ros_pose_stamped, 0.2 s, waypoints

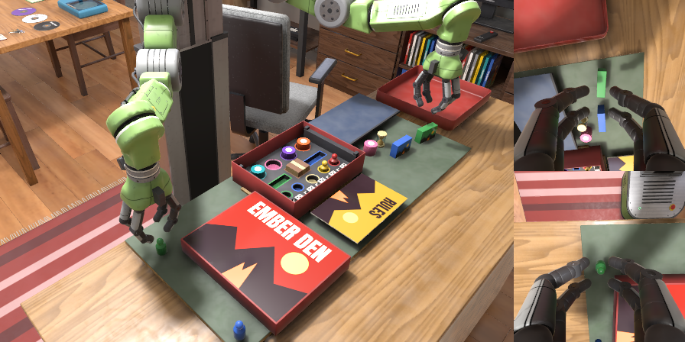R 368 -439 883, -6 0 -100, 0 100 0, 26, tips 18 -21 147, 18 21 147, -18 21 147, -18 -21 147. L 556 345 929, 0 0 -100, 98 -18 0, 29, tips 18 22 147, 18 -22 147, -18 -22 147, -18 22 146. Base. Camera 969 -731 1546, -55 54 -63, 70 71 0
right_pose: {position: {x: 0.3683, y: -0.4387, z: 0.8833}, orientation: {x: -0.002, y: -1.000, z: 0.000, w: 0.029}}
right_gripper: {position: 0.0260}
right_thumb: {thumb_x: 0.0184, thumb_y: -0.0212, thumb_z: 0.1467}
right_index: {index_x: 0.0184, index_y: 0.0209, index_z: 0.1468}
right_middle: {middle_x: -0.0184, middle_y: 0.0206, middle_z: 0.1468}
right_ring: {ring_x: -0.0184, ring_y: -0.0205, ring_z: 0.1467}
left_pose: {position: {x: 0.5561, y: 0.3445, z: 0.9289}, orientation: {x: -0.768, y: -0.640, z: -0.001, w: 0.000}}
left_gripper: {position: 0.0285}
left_thumb: {thumb_x: 0.0184, thumb_y: 0.0221, thumb_z: 0.1466}
left_index: {index_x: 0.0184, index_y: -0.0224, index_z: 0.1467}
left_middle: {middle_x: -0.0184, middle_y: -0.0224, middle_z: 0.1469}
left_ring: {ring_x: -0.0184, ring_y: 0.0220, ring_z: 0.1464}
base: {forward: 0.0000, left: 0.0000, turn_left: 0.000}

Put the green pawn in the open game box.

right_pose: {position: {x: 0.3654, y: -0.4371, z: 0.8696}, orientation: {x: -0.002, y: -1.000, z: 0.000, w: 0.029}}
right_gripper: {position: 0.0261}
right_thumb: {thumb_x: 0.0184, thumb_y: -0.0206, thumb_z: 0.1470}
right_index: {index_x: 0.0184, index_y: 0.0205, index_z: 0.1470}
right_middle: {middle_x: -0.0184, middle_y: 0.0208, middle_z: 0.1468}
right_ring: {ring_x: -0.0184, ring_y: -0.0207, ring_z: 0.1468}
left_pose: {position: {x: 0.5561, y: 0.3445, z: 0.9288}, orientation: {x: -0.768, y: -0.640, z: 0.000, w: 0.000}}
left_gripper: {position: 0.0284}
left_thumb: {thumb_x: 0.0184, thumb_y: 0.0222, thumb_z: 0.1466}
left_index: {index_x: 0.0184, index_y: -0.0219, index_z: 0.1466}
left_middle: {middle_x: -0.0184, middle_y: -0.0222, middle_z: 0.1461}
left_ring: {ring_x: -0.0184, ring_y: 0.0219, ring_z: 0.1466}
base: {forward: 0.0001, left: 0.0000, turn_left: 0.000}
